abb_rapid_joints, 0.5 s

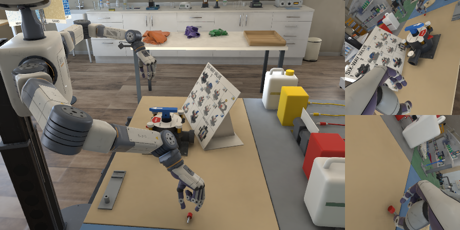R joints 88 68 -119 99 36 -65 74, 524 -500 866, -17 -35 -92, 91 -42 0, 17, tips 15 24 124, 16 69 125, 6 43 75, -10 40 66, -22 39 59. L joints 99 77 -102 113 106 -52 -26, 482 291 1024, 0 0 -100, -57 82 0, 35, tips 15 -22 124, 23 -71 125, 7 -72 125, -10 -40 66, -21 -40 59. Torso joints 731. Base. Camera 358 -1137 1552, 16 87 -47, 98 -19 -2
T_ROB_R: MoveAbsJ [87.6,67.7,-118.8,98.7,35.8,-65.1,73.6], vmax, fine, tool0;
T_ROB_R: g_MoveTo 16.9;
T_ROB_R: Set_thumb [15.0,24.2,124.5];
T_ROB_R: Set_index [15.6,68.6,125.3];
T_ROB_R: Set_middle [6.2,43.4,74.7];
T_ROB_R: Set_ring [-9.7,40.2,65.6];
T_ROB_R: Set_little [-21.6,39.4,59.1];
T_ROB_L: MoveAbsJ [99.0,77.4,-102.4,112.9,105.5,-51.7,-25.6], vmax, fine, tool0;
T_ROB_L: g_MoveTo 34.6;
T_ROB_L: Set_thumb [15.2,-21.8,123.9];
T_ROB_L: Set_index [23.5,-71.2,125.4];
T_ROB_L: Set_middle [6.6,-71.8,125.0];
T_ROB_L: Set_ring [-9.8,-40.3,66.1];
T_ROB_L: Set_little [-21.0,-39.6,59.3];
Set_torso [730.8];
Set_base [0.0,0.0,0.0];

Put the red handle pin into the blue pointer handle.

T_ROB_R: MoveAbsJ [83.4,65.7,-118.8,95.8,33.2,-62.7,77.6], vmax, fine, tool0;
T_ROB_R: Set_thumb [15.1,24.2,124.5];
T_ROB_R: Set_index [15.4,68.9,125.3];
T_ROB_R: Set_middle [6.2,43.4,74.8];
T_ROB_R: Set_ring [-9.7,40.2,65.7];
T_ROB_R: Set_little [-20.8,39.0,58.9];
T_ROB_L: MoveAbsJ [99.0,77.5,-102.4,113.0,105.5,-51.7,-25.6], vmax, fine, tool0;
T_ROB_L: Set_thumb [15.0,-21.8,123.9];
T_ROB_L: Set_index [23.5,-71.8,125.9];
T_ROB_L: Set_ring [-9.8,-40.4,66.2];
T_ROB_L: Set_little [-20.7,-39.6,59.3];
